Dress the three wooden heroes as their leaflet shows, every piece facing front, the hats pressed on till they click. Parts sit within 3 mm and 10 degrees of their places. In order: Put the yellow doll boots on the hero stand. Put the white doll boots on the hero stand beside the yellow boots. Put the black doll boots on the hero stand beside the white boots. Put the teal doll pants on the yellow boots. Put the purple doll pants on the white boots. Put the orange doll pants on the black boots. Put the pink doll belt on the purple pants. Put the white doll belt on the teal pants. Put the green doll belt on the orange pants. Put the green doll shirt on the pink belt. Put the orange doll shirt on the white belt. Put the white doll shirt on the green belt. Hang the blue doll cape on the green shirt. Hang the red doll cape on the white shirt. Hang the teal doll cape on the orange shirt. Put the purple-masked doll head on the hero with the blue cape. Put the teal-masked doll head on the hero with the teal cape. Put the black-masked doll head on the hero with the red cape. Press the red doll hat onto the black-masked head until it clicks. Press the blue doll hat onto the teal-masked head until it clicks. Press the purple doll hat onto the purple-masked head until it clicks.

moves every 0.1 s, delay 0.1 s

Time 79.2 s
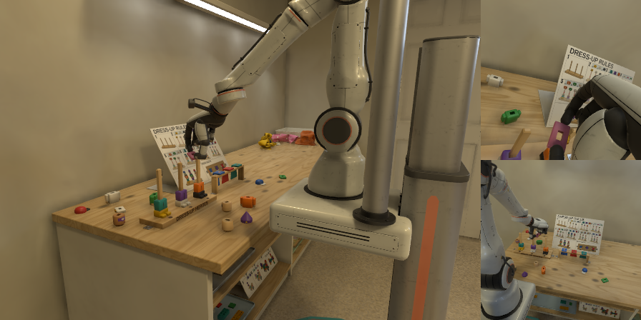C512 R455554520479597508455483588023t524535655i524595656m509564589r486561580l469559572e566434462

R488498491497529503500
R489499491496529503500
R490499492496528503500
R491499492495528503500
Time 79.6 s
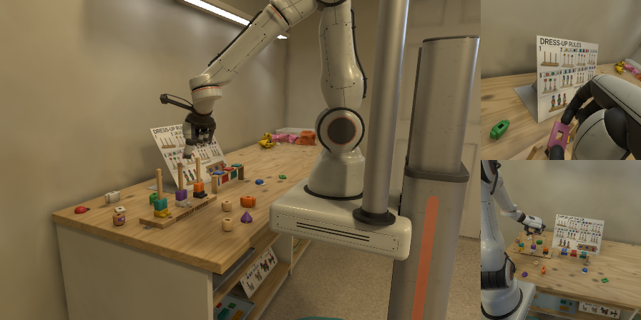C512 R450553517478597513497486599023t524535655i524595656m509564589r486561580l469559572e554435463

R492500493494527503500
R493500494494524502500
R494502495495519502500
R495505496496515501500
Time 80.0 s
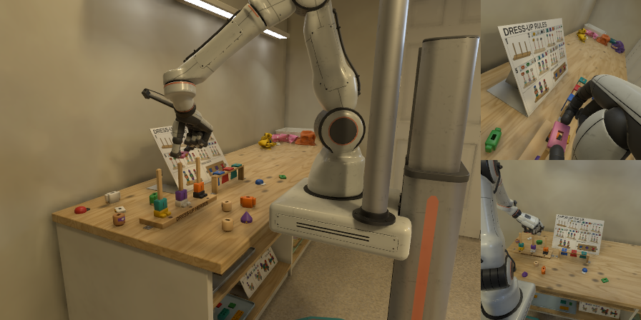C512 R448552513478597515537494593023t524535655i524595656m509564589r486561580l469559572e541437464

R496507497496511501500
hold
R500501500499501500500
Rt501506498i500496499
